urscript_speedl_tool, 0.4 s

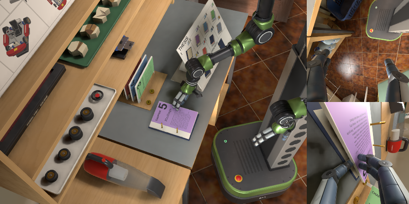R 10 1448 909, -53 64 -56, -40 -77 -49, 5, tips 0 -14 147, 12 8 144, -12 8 144. L 413 1366 668, -27 96 -6, 94 28 22, 126, tips 0 75 145, 12 -74 147, -12 -74 147. Base. Camera 1485, -6 84 55, 100 8 0

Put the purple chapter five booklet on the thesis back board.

speedl(in_tool([-0.019, -0.028, -0.041, 0.01, 0.01, 0.01]), a=5) # right
rq_move(230) # right
set_thumb([0.000, -0.032, 0.011]) # right
set_index([0.000, 0.021, 0.005]) # right
set_middle([0.000, 0.021, 0.004]) # right
speedl(in_tool([0.000, -0.001, 0.000, 0.00, 0.00, 0.00]), a=5) # left
rq_move(0) # left
set_thumb([0.000, 0.000, 0.000]) # left
set_index([0.000, 0.000, 0.000]) # left
set_middle([0.000, 0.000, 0.000]) # left
set_base([0.000, 0.000, 0.000])
